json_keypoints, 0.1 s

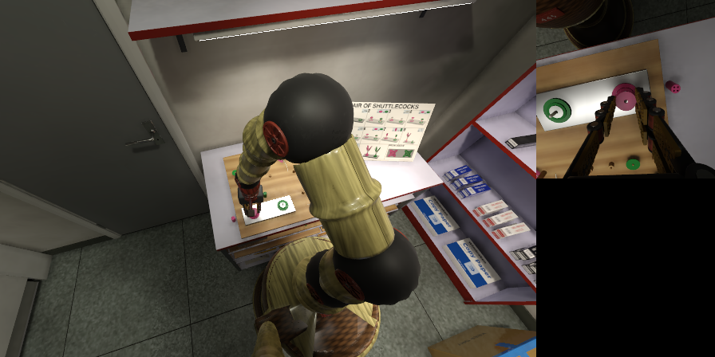R 385 105 72, 0 0 -100, 24 97 0, 32. Camera 39 169 902, 49 -19 -85, -35 -94 0
{"arm": {"points": [385.1, 105.5, 192.4, 379.0, 80.3, 72.4, 391.6, 130.5, 72.4]}}

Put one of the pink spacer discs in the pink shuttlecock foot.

{"arm": {"points": [386.4, 104.2, 190.4, 381.1, 82.7, 70.5, 391.9, 125.6, 70.4]}}
